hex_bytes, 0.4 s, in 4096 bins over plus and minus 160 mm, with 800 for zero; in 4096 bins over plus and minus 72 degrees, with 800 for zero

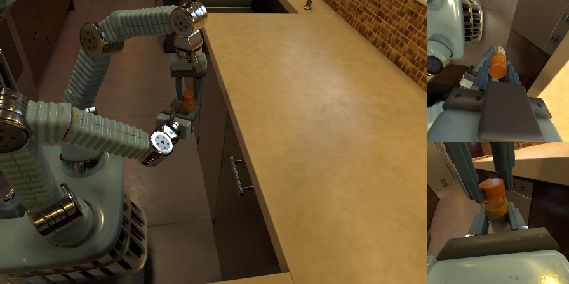R -36 594 779, 32 14 94, 95 0 -32, 42. L -37 538 776, 0 100 0, 99 0 16, 38. Camera 1441, 5 68 73, 100 -7 0

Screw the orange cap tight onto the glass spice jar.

800800800800800800A6C8048008067FE800B03FCA
